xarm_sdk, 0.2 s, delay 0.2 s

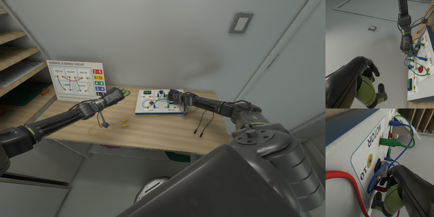R 610 -423 41, 71 -46 -54, 56 82 4, 8, tips 17 30 106, 18 64 107, 6 42 71, -10 40 63, -21 40 56. L 614 -80 190, 60 -58 -55, 25 79 -57, 10, tips 18 -29 106, 18 -65 107, 7 -43 74, -10 -40 67, -21 -39 60. Base. Head -29 50. Camera 91 -40 641, 56 -31 -77, -49 -87 0
right.set_servo_cartesian([610.2, -423.1, 40.7, 175.6, 57.2, 141.9])
right.set_gripper_position(68)
right.move_thumb(17.4, 30.2, 106.2)
right.move_index(17.7, 63.5, 107.4)
right.move_middle(6.5, 42.3, 70.5)
right.move_ring(-9.7, 40.2, 63.2)
right.move_little(-21.3, 40.1, 56.0)
left.set_servo_cartesian([614.4, -79.9, 189.7, -134.4, 37.7, -165.3])
left.set_gripper_position(85)
left.move_thumb(17.6, -29.5, 106.4)
left.move_index(18.0, -64.8, 107.5)
left.move_middle(6.6, -43.2, 74.2)
left.move_ring(-9.9, -40.3, 66.5)
left.move_little(-21.0, -39.1, 59.9)
base.move(0.0, 0.0, 0.0)
head.move(-29.3, 50.1)

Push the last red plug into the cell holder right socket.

right.set_servo_cartesian([610.2, -422.3, 43.3, 175.5, 57.3, 141.9])
right.set_gripper_position(127)
right.move_thumb(17.3, 26.2, 106.2)
right.move_index(16.7, 67.5, 107.5)
right.move_middle(6.5, 43.3, 74.5)
right.move_ring(-9.7, 40.2, 66.6)
right.move_little(-21.3, 40.1, 58.0)
left.set_servo_cartesian([614.4, -80.2, 189.6, -134.3, 37.7, -165.3])
left.set_gripper_position(89)
left.move_thumb(17.8, -28.9, 106.3)
left.move_index(18.0, -64.9, 107.6)
left.move_middle(6.6, -43.2, 74.3)
left.move_little(-20.7, -39.1, 60.0)
head.move(-29.3, 50.0)
